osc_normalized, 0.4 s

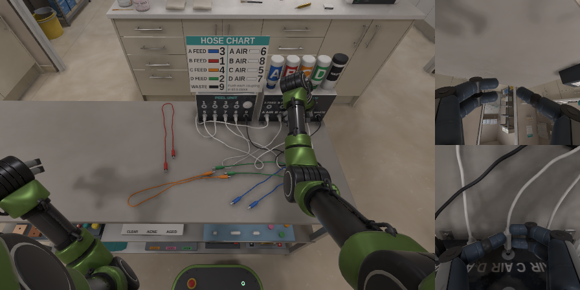R 706 -329 882, 7 0 -100, -8 100 0, 5, tips 0 -10 126, 12 11 129, -12 12 130. L 412 581 1010, 61 32 -72, -41 91 5, 26, tips 0 22 130, 12 -21 130, -12 -21 131. Base. Head 0 54. Camera 107 0 1566, 58 0 -82, 0 -100 0

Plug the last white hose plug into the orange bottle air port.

[0.072, 0.003, 0.003, 0.000, -0.012, 0.000, 1.00, 0.000, 0.000, 0.000, 0.000, 0.000, 0.000, 0.000, 0.000, 0.000, -0.002, 0.001, 0.000, 0.000, 0.000, 0.000, 0.58, 0.000, 0.000, 0.000, 0.000, 0.000, 0.000, 0.000, 0.000, 0.000, 0.000, 0.000, 0.000, 0.000, 0.000]
